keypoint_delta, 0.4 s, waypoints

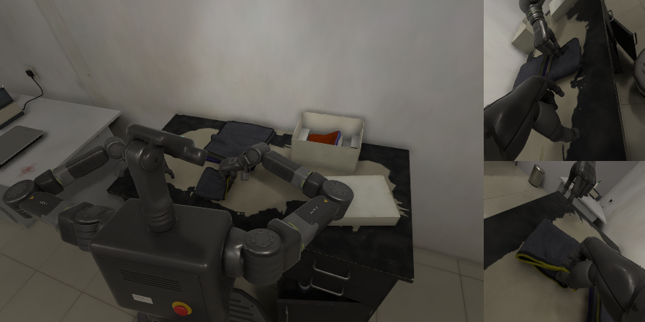R -147 843 748, -19 98 6, -93 -20 30, 0, tips 15 38 125, 16 56 127, 6 43 69, -10 40 62, -21 40 56. L -408 793 744, 1 100 9, -99 2 -12, 48, tips 15 -4 124, 15 -90 125, 6 -44 74, -10 -40 66, -22 -39 59. Base. Camera 870, -7 70 71, 99 10 0

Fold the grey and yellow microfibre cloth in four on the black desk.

R475464510505502498496500501t501510497i502490497m500501497r500501498l500501498 L500500500t500500500i500500500m500500500r500500499l500500500 B500500500
